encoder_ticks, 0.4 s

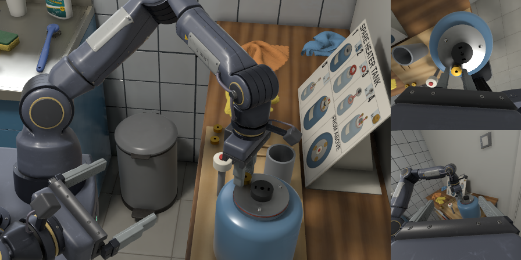R joints 5 -34 -12 143 67 56 81, 300 -137 1173, 63 77 -14, 74 -64 -21, 110. L joints 18 47 58 90 124 -83 24, 488 110 982, 0 0 -100, -47 -88 0, 30. Torso joints 503. Base. Camera 448 -664 1773, -6 75 -66, 100 10 2
2107,1658,1910,3672,2813,2682,2968,110,2256,2583,2708,3067,3463,1104,2316,30,503,0,0,2048

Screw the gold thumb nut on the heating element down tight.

2107,1658,1910,3672,2813,2682,2968,110,2213,2546,2631,3067,3514,1143,2698,25,503,0,0,2048
